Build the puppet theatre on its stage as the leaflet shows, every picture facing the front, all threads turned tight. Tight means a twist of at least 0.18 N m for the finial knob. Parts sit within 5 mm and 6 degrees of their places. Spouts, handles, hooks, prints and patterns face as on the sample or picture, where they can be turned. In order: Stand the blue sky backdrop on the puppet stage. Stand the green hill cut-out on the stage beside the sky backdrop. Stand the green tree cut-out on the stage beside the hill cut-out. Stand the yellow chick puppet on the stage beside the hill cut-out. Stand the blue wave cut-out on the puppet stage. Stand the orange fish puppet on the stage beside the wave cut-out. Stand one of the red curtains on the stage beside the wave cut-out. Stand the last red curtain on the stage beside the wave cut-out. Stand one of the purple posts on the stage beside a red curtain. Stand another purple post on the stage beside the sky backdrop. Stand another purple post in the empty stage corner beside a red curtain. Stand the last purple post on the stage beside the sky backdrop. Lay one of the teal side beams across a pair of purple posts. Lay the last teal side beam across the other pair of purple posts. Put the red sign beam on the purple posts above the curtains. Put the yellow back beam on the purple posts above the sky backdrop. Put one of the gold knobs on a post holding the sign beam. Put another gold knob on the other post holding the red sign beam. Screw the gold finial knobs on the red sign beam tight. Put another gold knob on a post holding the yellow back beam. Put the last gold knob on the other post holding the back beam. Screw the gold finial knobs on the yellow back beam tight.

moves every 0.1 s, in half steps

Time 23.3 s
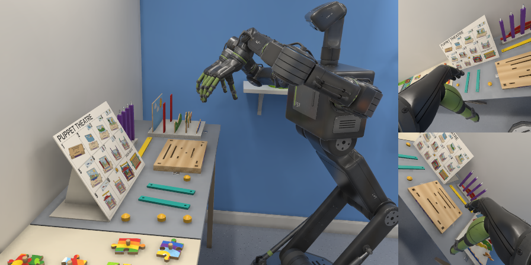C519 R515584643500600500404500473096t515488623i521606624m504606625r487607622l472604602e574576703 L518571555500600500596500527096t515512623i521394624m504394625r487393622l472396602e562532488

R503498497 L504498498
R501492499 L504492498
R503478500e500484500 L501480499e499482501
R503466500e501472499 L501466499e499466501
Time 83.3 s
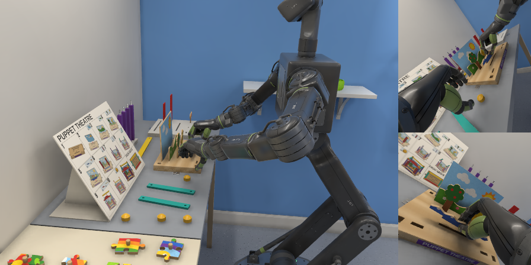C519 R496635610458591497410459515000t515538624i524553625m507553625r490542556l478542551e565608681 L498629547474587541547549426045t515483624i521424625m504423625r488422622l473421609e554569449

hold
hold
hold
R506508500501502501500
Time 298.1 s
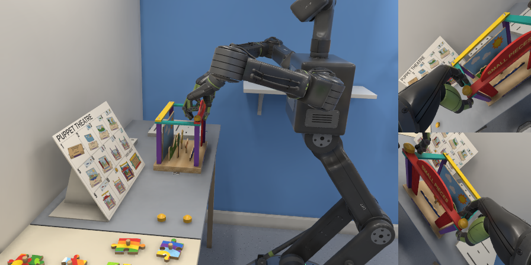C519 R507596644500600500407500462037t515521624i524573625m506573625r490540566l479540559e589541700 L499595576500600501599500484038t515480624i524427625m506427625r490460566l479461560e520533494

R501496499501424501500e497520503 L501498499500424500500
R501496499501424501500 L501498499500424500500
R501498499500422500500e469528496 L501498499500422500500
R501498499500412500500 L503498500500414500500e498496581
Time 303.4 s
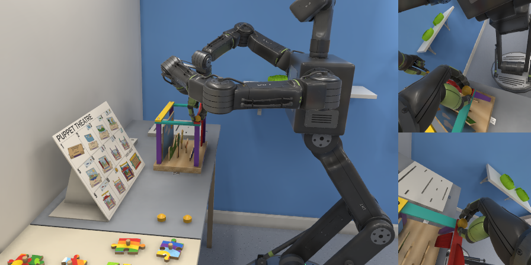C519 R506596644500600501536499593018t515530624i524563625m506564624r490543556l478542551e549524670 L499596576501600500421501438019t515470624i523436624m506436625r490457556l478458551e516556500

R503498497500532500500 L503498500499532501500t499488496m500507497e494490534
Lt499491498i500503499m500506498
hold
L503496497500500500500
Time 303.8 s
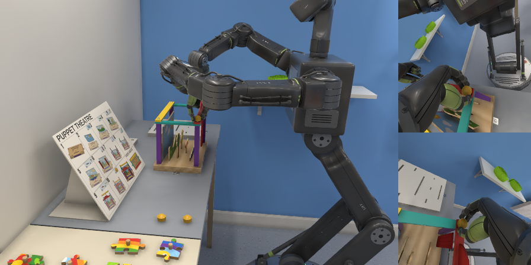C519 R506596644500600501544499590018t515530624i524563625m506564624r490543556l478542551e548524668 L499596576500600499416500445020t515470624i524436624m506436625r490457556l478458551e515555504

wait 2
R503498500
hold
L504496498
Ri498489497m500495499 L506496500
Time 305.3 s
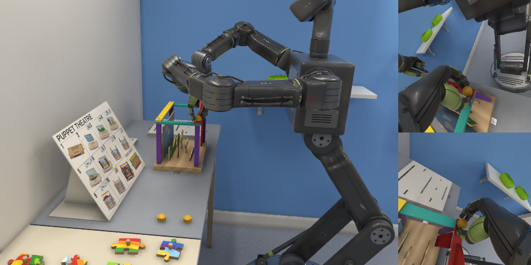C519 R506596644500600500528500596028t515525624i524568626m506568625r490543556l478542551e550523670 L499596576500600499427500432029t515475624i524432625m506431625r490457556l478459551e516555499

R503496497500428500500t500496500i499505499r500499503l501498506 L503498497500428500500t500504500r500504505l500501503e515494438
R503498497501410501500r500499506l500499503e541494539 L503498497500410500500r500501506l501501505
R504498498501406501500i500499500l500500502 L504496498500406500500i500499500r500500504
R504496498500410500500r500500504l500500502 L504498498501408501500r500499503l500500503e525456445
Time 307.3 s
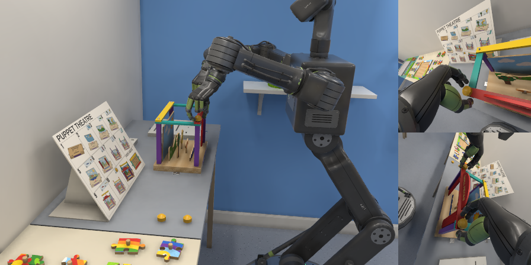C519 R506596644501600500467501406037t515521624i524573626m506573625r490540566l479539560e580546698 L500595577500600500577500564037t515479624i524427625m506428625r490459566l478461560e519529519

R503498497500398500500 L500496497500398500500e516484576
R501496496500404503500 L501496499501406501500e498530551
R501496496500416503500 L503498497501418501500
R501498496500442500500 L501500496500444500500
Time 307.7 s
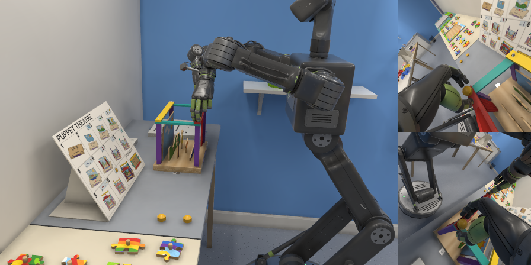C519 R506596644500600500537500407037t515521624i524573626m506573625r490540566l479539560e564546690 L499595577499600500516500599037t515479624i524427625m506428625r490459566l478461560e520531530

R503498497501474499500 L503498497500476500500
hold
hold
hold
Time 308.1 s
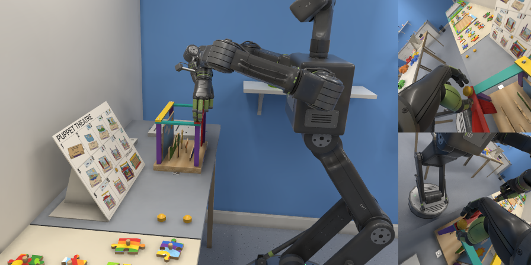C519 R507596644500600500548500412037t515521624i524573626m506573625r490540566l479539560e561546688 L500595576499600500505501600037t515479624i524427625m506428625r490459566l478461560e519533531

L500498497500500500500
Rt500506500i500494500m500494500 Lt500495500i500505500m501505500
Rt500510500m500490500 L498500496
R501496499t500504500i499494499m501494500 L498502496t500495500i500505500m500505500
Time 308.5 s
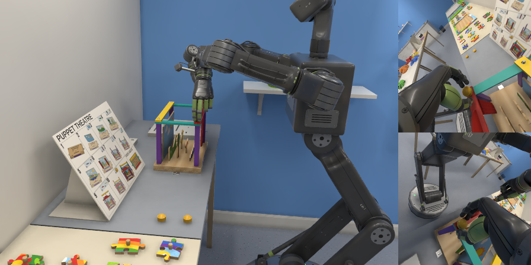C519 R506596644501600500547500412027t515526624i524568626m506568625r490540566l479539560e561546688 L499595576499600499505501600030t515476624i524431625m507431625r490459566l478461560e519533531

Rt500503500i499495500m500496500 Lt500495500i500505500m500505500
Rt500499500i500499500m501500500 Lt500496500i500505500m500505500
R501498499t501506498i500498499m500498499r500501498l500500499 Lt501500500i500501500m499500500
R501498499500506500500t501510497i499496498m500496498r500500497l500500497 L503498497500506500500t501495498i500501499m500501499l500500499
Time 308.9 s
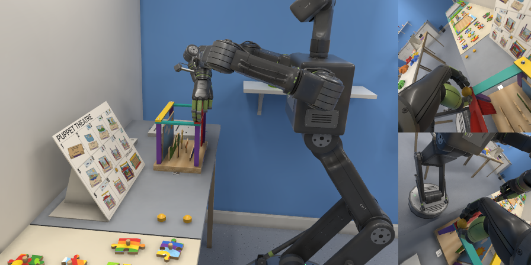C519 R506596644500600500547500412022t515528624i524565625m507565625r490540566l479539559e561546688 L499596576499600499505501600022t515473625i524436626m506435626r490459566l478461560e519533531

R503498497500526500500t501511497i499495498m499495498r500500497l501500497 L503498497500526500500t501488497i499504499m500504498r500500497l501500497e496506489
R503498497501552501500i499494499r500500497 L503498497501552501500t501484495i499507498m500507497e500486482
R504498498501578501500t501510498m500495499r500500497l501501497 L503500497500578500500m500508497r500500497l501499497e507464471
R504498498500596500500t502511498r500500497 L504498498500596500500t500489497r500500497l501499497
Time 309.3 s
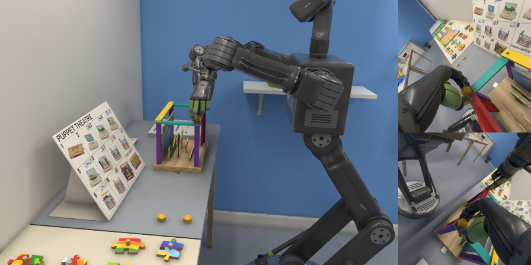C519 R506596644500600501512501401019t514530623i523564625m506564624r490540562l479539556e569547693 L499596576499600500542500591018t516469623i523437625m506435625r490459563l479461557e520529527

R503498497499602501500t502512497i499494498m500495498r500500497l500500498 L505498497500602500500t499492498i499504499m500507498e502474440
R501498496499602501500t503514496i499493498m500494497r500500497l500500498 L503498497500600500500t499490498i499505499r500500497l500500498
R501500496500594500500l500500498 L501500496500594500500t499488496i499506498m499508497l500500498
R501498496500588500500t503515496i499491498m500492498r500501498l500501498 L501500496500586500500t499485496r500499497l500500498e504496426
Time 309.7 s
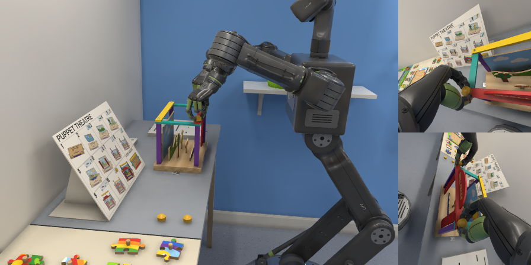C519 R506596644500600501441501419019t514530624i524564625m506564624r491540559l479540553e585547699 L499596576499600500593500538018t517470624i523438625m506436625r490459559l479460554e520525512

R501498496500584500500 L501500496500582500500t499487496l500499498
R501498499499582501500 L501498499500580500500t499486495r500499498
R501500499500580500500r499501499l500501499e500488500 L501498499500580500500l500499499e510514426
R501500499500582500500t503514496i499493498m499494497 L501500499500582500500t498486496r499499499l500499499
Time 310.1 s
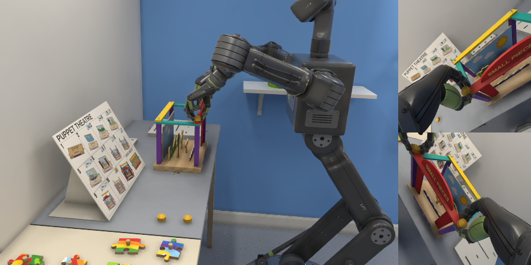C519 R506596644500600500405500469018t514530624i524563625m506563625r490541557l479541552e589546700 L499596576500600500597500476018t517469623i523438625m506436625r490458557l479459552e522527496

R501500499500586500500t503513496i499494498r499501499e461494490 L501498496501584499500
R501500499500584500500t503512497m500495498r500501499 L501498496501582499500
R500498497500578500500 L500500497500576500500e510520458
R501498499500574500500t503514496i498493498m500494498r500501499 L499498499500572500500t498488497i500505499m500507498r500499499
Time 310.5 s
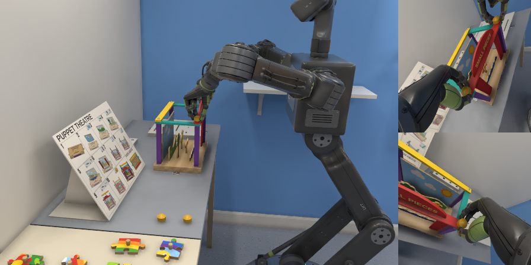C519 R506596644499600500404499530019t514530624i524564625m506563625r490542556l478541551e579544697 L500596576501600500565499424018t516470624i523438624m506436625r490458557l478459551e525531483

R501500499500572500500 L500498497500570500500t498486496
R501500499501572499500e431468460 L501498499503570500500m500508497
R501498499500572497500 L501500499501570501500t498488496m500507497e484570500
R501498499500578497500 L500500497499578501500t499489497i499504499e475602516
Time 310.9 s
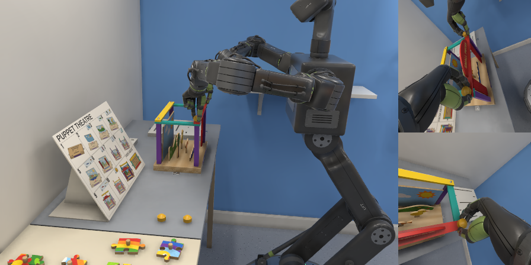C519 R506596644499600500434499575019t514530624i523564625m506563625r490543556l478541551e565538689 L499596576501600500518500402018t515469624i524438625m506436625r490457556l478459551e523541480

R500500497501586499500e434460442 L500500497500588500500t498493498i499502499m501505498
R500500497500594500500e442432427 L501500499500596500500t498491497i499503499m501506498
R503498500500600500500e450440429 L503500500499602501500t499489497
R503498500500598500500e459460437 L503498500499598501500t499486496i499505499m500508497
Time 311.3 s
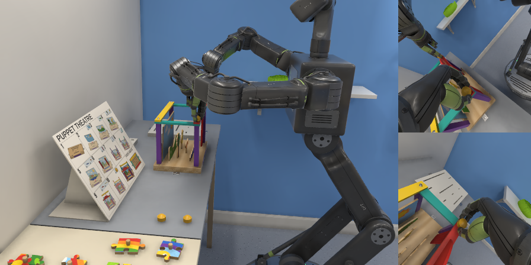C519 R506596644499600500498500600019t514530624i523564625m506563625r490543556l478541551e552527676 L499596576501600499450500413018t515470624i523438625m507435625r490457556l478459551e518554491

R503500500500588500500e467472447 L503500500500588500500
R503498500500562500500e481480464 L503498500500564500500
R503498500500528500500 L503498500499528501500m499508497e494506534
Lt499490497i500503499m499507498
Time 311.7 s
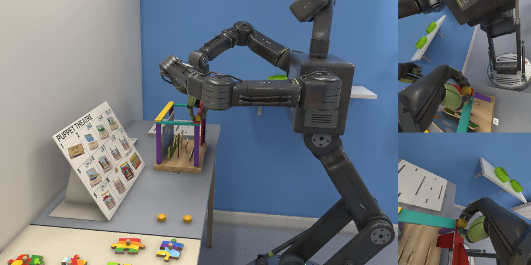C519 R506596644500600501543499590019t514530624i523564625m506563625r490543556l478541551e548523668 L499596576501600499416500445018t515470624i523438625m506436625r490457556l478459551e515555504

R503498497 Lt499493498i500502499m500505498
Lt499491498i500503499m500506498
Lt499493498i500502499m500505498
Lt499492498m500506498
R503498500 L501500499
hold
L501500499t500491497i499503499
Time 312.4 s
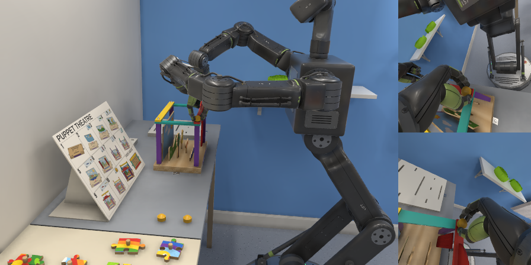C519 R506596644500600501543499590019t515530624i523564625m506563625r490543556l478541551e548523668 L499596576500600499417500445018t515470624i524438624m506435625r490457556l478459551e515556504

hold
hold
R503498500500496500500t502507498i499496499m500497499 L501498499500498500500t500495499i500501500m500503499
R503498500500492500500t500501500i500499500m500499500 L501498499500494500500t500500501i501500500m500500501
R501498499500490500500t500498500i500502500m500502500e501490499 L501498499500488500500t500502500i500498500m500498500
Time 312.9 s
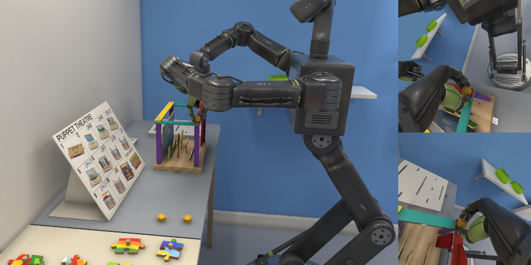C519 R506596644500600501540499592020t515528624i523564625m506563625r490543556l478541551e549523668 L499596576501600499418500442020t515471624i524437625m506435626r490457556l478459551e515556504

R503498497500484500500t500496500i500504500m500505500e501494501 L501498499500484500500t500504500i500496500m500496500
R503500497500468500500t500493500i500508500m500509500r500499502l500499501 L501498499500468500500t500507499i500492500m500493499r500501502l500501501
R504500498500450500500t500493500i500507500m500508500r500497503l501497503 L501498499500450500500t500507500i500492501m500494500r500503503l501503503
R504496498500428500500t500496500r500498506l500498505e530490526 L501496499501426501500r500501505l501502505
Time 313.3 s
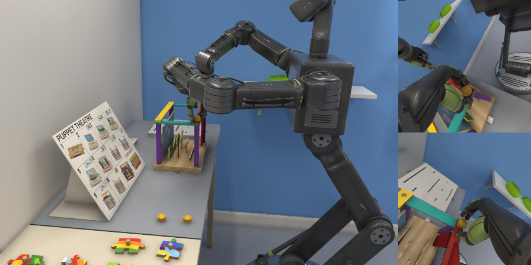C519 R506596644500600500510500599036t515522624i523572625m506572625r490540558l479539553e551522671 L499596576501600499440499420035t515478624i524429625m506428625r490459558l478461553e516556497

R503496497499410501500i500501500r500499504 L504496498501408501500r500501503
R504496498500406500500r500500503l500500502 L504496498501406501500r500500502l500500502e524474430
R504496498500410500500r500500502l500501503e553520558 L503496500500410500500r500500502l500499503e522454448
R503498500500414500500r500500502 L503498500501414499500i500499500r500500502l500500504
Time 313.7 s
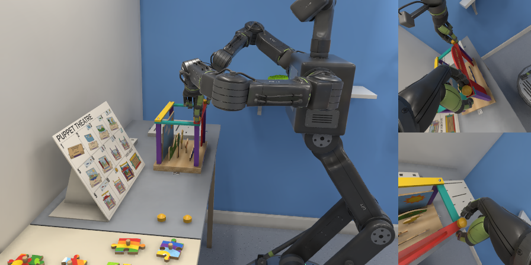C519 R507595644500600500444500583037t515521624i523573625m506573625r490540563l478539557e562523681 L499596576500600499505499400037t515479624i524428626m506427625r490459562l478461557e521549482

R501500501500422500500r500500502l501500502 L501498501503422500500r500500502l500500503
R500500500499424501500r500500502l501500501e563548556 L503498500500424500500r500500502e512450495
R501498499499426501500r500500502l501500501 L503498500500424500500r500500502l501500501e505444512
R503498500501426501500r500500502l500500501 L503498500500424500500r500500502
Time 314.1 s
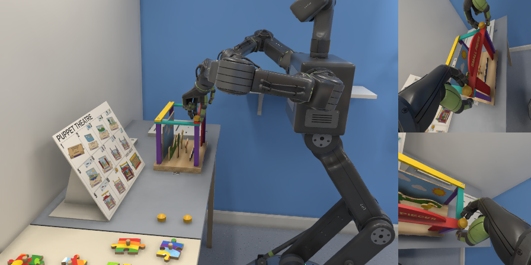C519 R506596644500600500407500538037t515521624i523573625m506573625r490540565l479540559e576532693 L499596576500600500559500419038t515479624i524427626m506427625r490459565l479461560e524539481

R503496500501424501500 L501496499501422499500
R504498498500420500500 L501498499503418500500
R501498499500418500500 L500498500501416501500e484476563
R501498499500420500500 L500498500500418500500
